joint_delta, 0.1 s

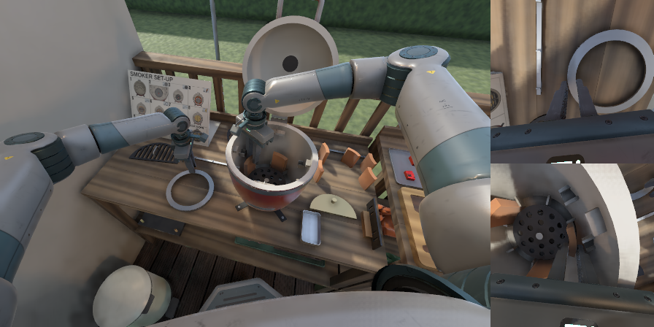R joints 90 29 -106 103 -94 75 -48, 586 -117 159, 0 0 -100, 85 53 0, 19. L joints 73 24 -96 78 77 -75 -42, 666 130 42, 0 1 -100, -99 16 0, 20. Torso joints 725. Base. Head -9 52. Camera 131 -12 723, 60 -10 -79, -16 -99 0

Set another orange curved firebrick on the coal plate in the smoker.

R502500501501501501500510 L500500500501500500500500 B500500500 E501500
